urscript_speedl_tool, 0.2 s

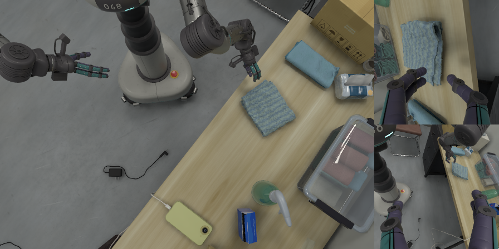R -240 670 258, 71 66 24, 62 -43 -65, 83, tips 0 -50 96, 8 49 97, -8 49 97. L 203 951 316, 36 71 -61, -37 71 61, 26, tips 0 19 96, 8 -18 97, -8 -18 97. Camera 1755, -2 99 16, 100 2 0

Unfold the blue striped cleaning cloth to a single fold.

speedl(in_tool([0.000, 0.000, 0.000, 0.00, 0.00, 0.00]), a=5) # right
rq_move(0) # right
set_thumb([0.000, 0.000, 0.000]) # right
set_index([0.000, 0.000, 0.000]) # right
set_middle([0.000, 0.000, 0.000]) # right
speedl(in_tool([0.024, 0.006, 0.076, -0.13, -0.02, 0.02]), a=5) # left
rq_move(177) # left
set_thumb([0.000, 0.000, 0.000]) # left
set_index([0.000, 0.000, 0.000]) # left
set_middle([0.000, 0.000, 0.000]) # left
